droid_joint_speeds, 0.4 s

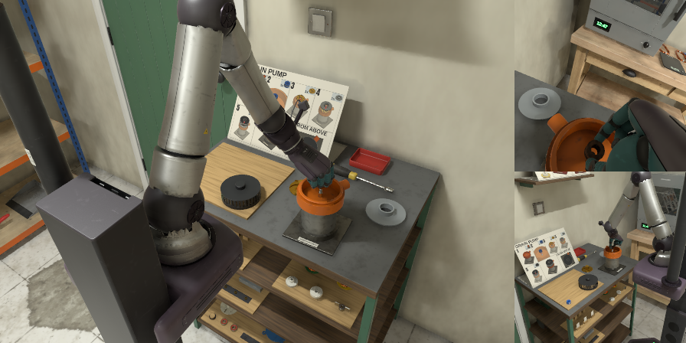R joints -2 28 -2 121 113 -41 -23, 468 -114 185, 28 -2 -96, -8 -100 0, 11, tips 15 27 125, 15 62 126, 6 44 68, -10 40 61, -21 40 55. Torso joints 813. Base. Camera -318 -475 896, 64 46 -62, 56 -83 -4

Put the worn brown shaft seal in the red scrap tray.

[0.08, 0.27, 0.03, -0.53, 0.04, 0.08, -0.45, 1.00, 0.002, 0.003, -0.001, 0.000, 0.000, 0.000, 0.000, 0.000, -0.006, 0.000, 0.001, -0.004, -0.001, -0.001, -0.003, -0.002, 0.000, 0.000, 0.000]
